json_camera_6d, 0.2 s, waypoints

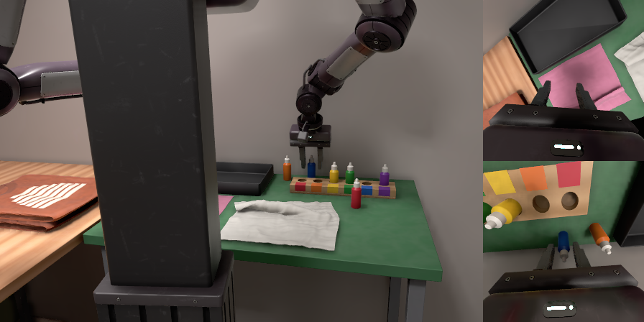R 205 8 1224, 13 82 55, -96 -4 28, 36. L -170 -28 1067, 8 80 59, 64 41 -64, 50. Base. Camera 416, -4 -96 -29
{"right": {"position": [0.205, 0.008, 1.224], "rotation": [-0.250, 0.567, -0.785, -0.960, -0.040, 0.277], "gripper": 0.036}, "left": {"position": [-0.170, -0.028, 1.067], "rotation": [0.761, -0.430, 0.487, 0.645, 0.413, -0.643], "gripper": 0.050}, "base": [0.000, 0.000, 0.000]}

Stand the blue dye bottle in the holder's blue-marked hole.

{"right": {"position": [0.205, 0.011, 1.225], "rotation": [-0.250, 0.568, -0.784, -0.960, -0.041, 0.277], "gripper": 0.036}, "left": {"position": [-0.170, -0.028, 1.067], "rotation": [0.761, -0.430, 0.486, 0.645, 0.414, -0.643], "gripper": 0.050}, "base": [0.000, 0.000, 0.000]}
